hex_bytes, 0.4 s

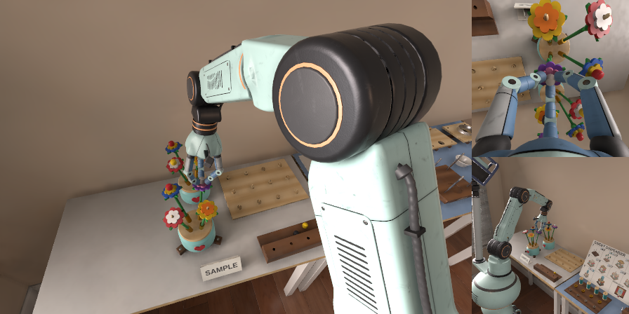R -95 488 393, -12 97 -23, -95 -5 30, 16, tips 0 -16 146, 14 8 147, -13 8 147. Base. Head -16 46. Camera 1533, 0 72 70, 100 0 0

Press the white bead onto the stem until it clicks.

7F57E879D800800800B7980076A80287F844803773850803800800800800800
